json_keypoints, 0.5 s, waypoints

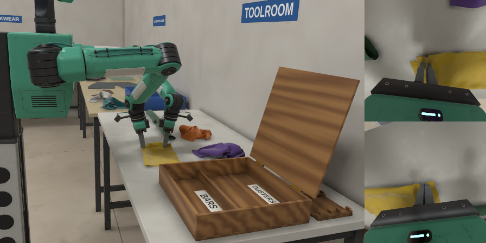R 444 103 873, 18 0 -98, 2 100 0, 2. L 551 101 874, -17 4 -99, -27 -96 1, 7. Base. Camera 176 -1433 1378, 28 93 -24, 96 -28 4
{"right": {"points": [422.3, 103.3, 991.0, 443.9, 91.9, 873.0, 444.4, 114.0, 873.0]}, "left": {"points": [570.8, 96.9, 991.8, 547.1, 88.0, 873.7, 554.4, 114.3, 873.4]}, "base": [0.0, 0.0, 0.000]}

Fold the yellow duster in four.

{"right": {"points": [422.0, 97.1, 1023.9, 443.7, 85.4, 905.9, 444.1, 108.1, 905.9]}, "left": {"points": [569.7, 91.4, 1024.1, 546.7, 81.3, 906.1, 552.1, 106.9, 905.7]}, "base": [0.1, -0.1, 0.000]}
